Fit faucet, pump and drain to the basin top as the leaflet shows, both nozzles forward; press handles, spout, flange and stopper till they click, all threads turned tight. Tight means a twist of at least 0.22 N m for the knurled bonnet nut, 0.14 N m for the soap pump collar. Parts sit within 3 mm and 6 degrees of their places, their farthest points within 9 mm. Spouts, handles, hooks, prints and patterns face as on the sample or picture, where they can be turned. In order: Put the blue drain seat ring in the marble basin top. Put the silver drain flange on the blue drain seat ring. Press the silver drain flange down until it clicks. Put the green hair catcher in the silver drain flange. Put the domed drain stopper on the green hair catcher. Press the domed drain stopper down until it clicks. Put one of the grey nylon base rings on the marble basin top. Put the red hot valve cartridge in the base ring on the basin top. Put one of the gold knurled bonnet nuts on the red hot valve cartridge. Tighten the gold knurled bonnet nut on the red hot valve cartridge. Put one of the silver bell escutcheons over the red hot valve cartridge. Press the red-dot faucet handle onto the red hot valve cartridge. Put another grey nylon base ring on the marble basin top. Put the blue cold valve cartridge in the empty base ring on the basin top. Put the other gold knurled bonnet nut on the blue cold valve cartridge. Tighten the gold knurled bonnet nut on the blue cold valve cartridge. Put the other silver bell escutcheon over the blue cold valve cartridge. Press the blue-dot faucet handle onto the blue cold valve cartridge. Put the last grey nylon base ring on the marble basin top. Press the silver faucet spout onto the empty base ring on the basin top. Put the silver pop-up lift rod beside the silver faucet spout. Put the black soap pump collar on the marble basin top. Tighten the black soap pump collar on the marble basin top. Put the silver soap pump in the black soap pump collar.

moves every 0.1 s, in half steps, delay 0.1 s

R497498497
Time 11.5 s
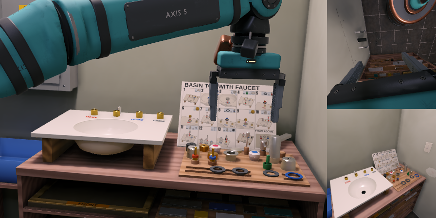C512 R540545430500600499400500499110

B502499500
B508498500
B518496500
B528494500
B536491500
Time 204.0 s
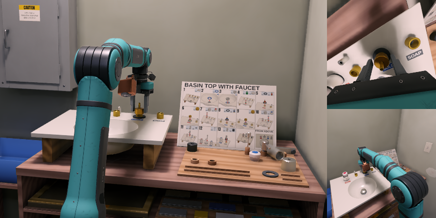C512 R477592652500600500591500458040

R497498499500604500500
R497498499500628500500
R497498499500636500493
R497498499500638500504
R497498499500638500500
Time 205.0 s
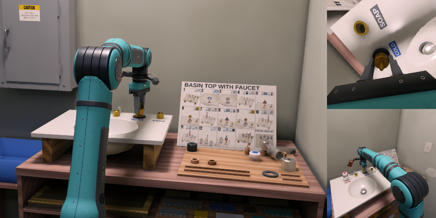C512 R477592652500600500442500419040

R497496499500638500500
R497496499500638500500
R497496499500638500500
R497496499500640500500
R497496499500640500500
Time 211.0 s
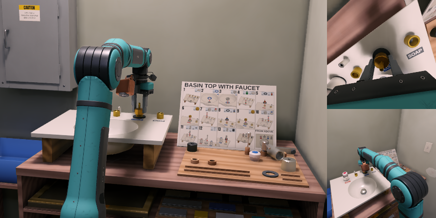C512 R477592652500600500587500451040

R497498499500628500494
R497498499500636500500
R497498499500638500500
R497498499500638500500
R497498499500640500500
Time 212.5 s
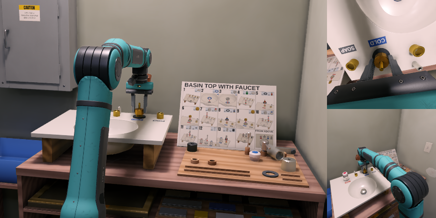C512 R477592652500600500403500523039

R497496499498640501500
R497496499498638501500
R497496499500638500500
R497496499500638500500
R497496499499640498500
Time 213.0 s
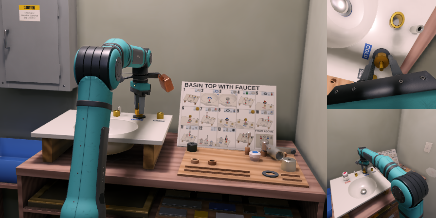C512 R477592652500600500466500594039

R497496499500640500500
R499496498498640501500
R499496498498640501500
R499496498498640501500
R497496499498638501500
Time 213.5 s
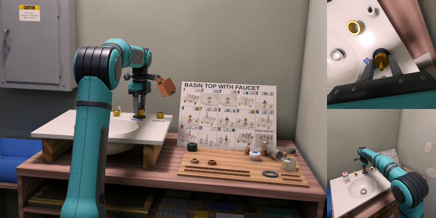C512 R477592652500600500560500580039

R497496499498634501500
R497496499498610501500
R499496498498576501511
R499498498500530500500
R499500498500486500500
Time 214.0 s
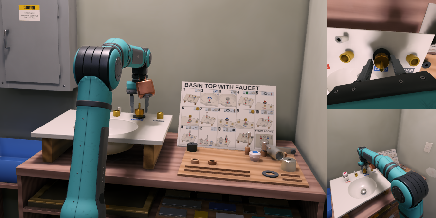C512 R477592652500600500599500512050

R498500496500438500500
R498498496500398500500
R499498498500374500500
R499498498500364500500
R499498498500362500500
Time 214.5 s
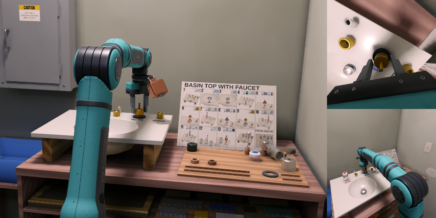C512 R477593652500600500572500569050

R499498498503362501500
R498496496503362501500
R499496498503362501500
R499496498502362499500
R499498498502364499500
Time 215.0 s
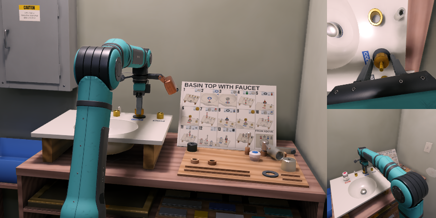C512 R477593652499600500492500600050

R499498498502364499500
R498498496502364499500
R499496498502362499500
R499498498502362499500
R499496498501362502500
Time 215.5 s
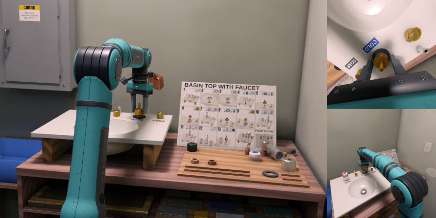C512 R477593652500600500413501550050

R499498498501362502500
R499496498501362502500
R499498498500362500500
R499498498500364500500
R499498498500368500500
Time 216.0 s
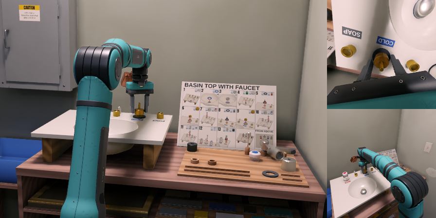C512 R477593652500600500411500455050

R499498498501392502500
R499496498501422502500
R499496498501456502500
hold
hold
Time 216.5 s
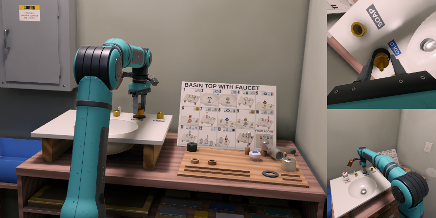C512 R477593652500600500454500411050

hold
hold
R498498496500516500485
R498498496499534498500
R499498498499570498500
R499498498499602498500
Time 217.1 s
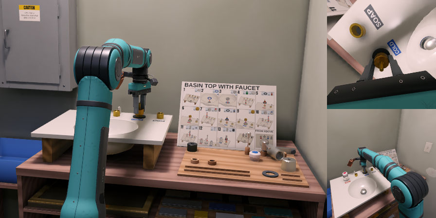C512 R477593652500600500446500416040

R499498498500626500500
R499498498500636500494
R499498498500638500500
R499498498500638500500
R499498498500638500500
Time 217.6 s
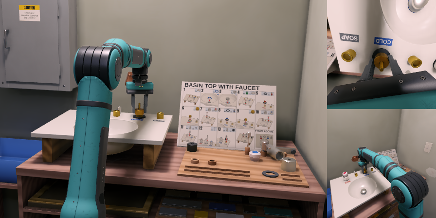C512 R477593652500600500401500488040

R499498498500638500500
R499496498498638501500
R497496499498636501500
R497496499498636501500
R499496498500638500500
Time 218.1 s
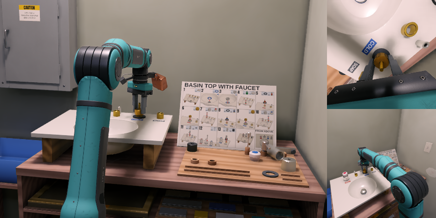C512 R477593652500600500434500575040

R499496498499638498500
R499498498500478500500
hold
hold
hold
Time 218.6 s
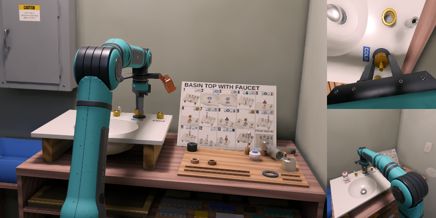C512 R477593652500600500463500593039

hold
R497498499501508502500
R497498499501518502500
R497498499503526501500
R497498499503526501500
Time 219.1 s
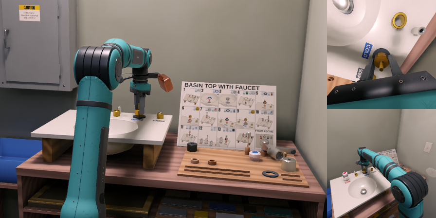C512 R477593652500600500454500589039

R497498499503520501500
hold
hold
hold
hold
R497498499503510501500
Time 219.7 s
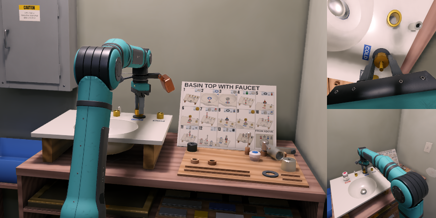C512 R477593652500600500463500593039

R497498499502518499500
R497498499500526500500
R497498499500528500500
hold
hold
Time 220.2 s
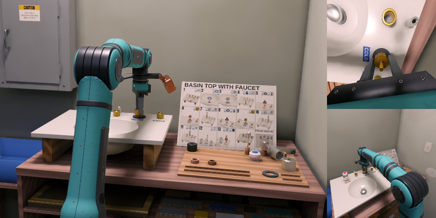C512 R477593652500600500475500597039

hold
hold
R497498499502504499515
hold
hold
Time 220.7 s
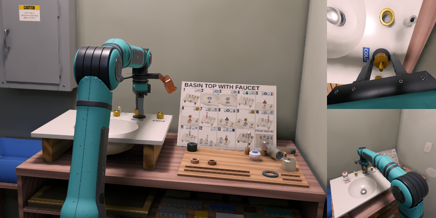C512 R477593652500600500478500598054

hold
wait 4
R500498496
hold
hold
hold
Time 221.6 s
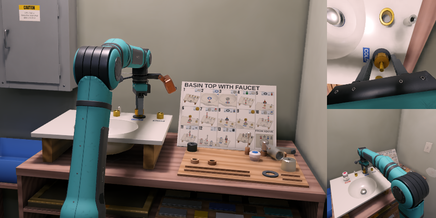C512 R477593652500600501479499598054

hold
R499482498498502501500
R499466498498504501500
R499436498
R502418495
R523416486500496500500
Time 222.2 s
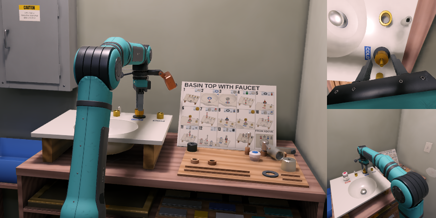C512 R477587652500600500481500598054

R547432472500488500500
R585464454500478500500
R613490439500470500500
R635510428500466500500
R644520424500464500513
